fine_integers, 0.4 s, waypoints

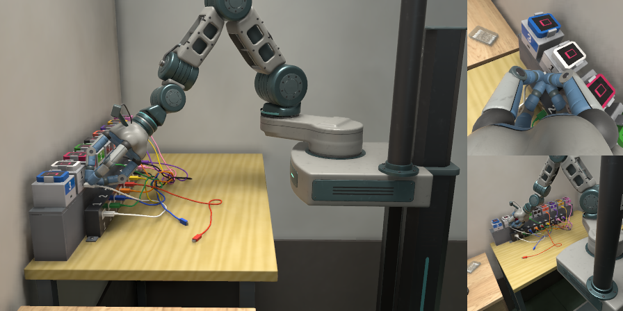R 631 223 130, 57 55 -60, 42 -83 -36, 6, tips 0 -15 157, 7 0 156, 0 10 158, -8 0 156. Base. Camera 267 1257 479, 5 -96 -27, -100 -5 0
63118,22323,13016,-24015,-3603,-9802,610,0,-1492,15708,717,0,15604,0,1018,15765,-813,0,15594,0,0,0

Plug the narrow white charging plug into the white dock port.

64051,22268,13018,-24020,-3535,-9941,0,0,798,14224,-2335,0,13144,0,-2456,13078,2274,0,13211,18,0,4
